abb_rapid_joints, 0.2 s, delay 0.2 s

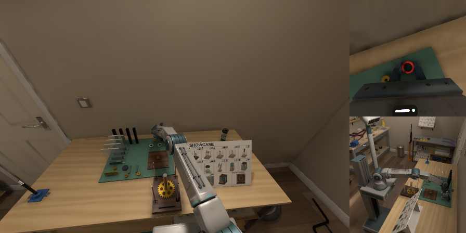R joints -14 79 13 43 -43 39 -122, 829 196 25, 48 -12 -87, -24 -97 -1, 32. Torso joints 600. Base. Camera 12 143 811, 83 -7 -55, -9 -100 0
MoveAbsJ [-14.0,78.8,12.6,43.2,-43.2,38.6,-122.2], vmax, fine, tool0;
g_MoveTo 32.0;
Set_torso [599.6];
Set_base [0.0,0.0,0.0];

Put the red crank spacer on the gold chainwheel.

MoveAbsJ [-19.3,63.1,3.7,68.5,-44.8,33.7,-101.3], vmax, fine, tool0;
g_MoveTo 22.1;
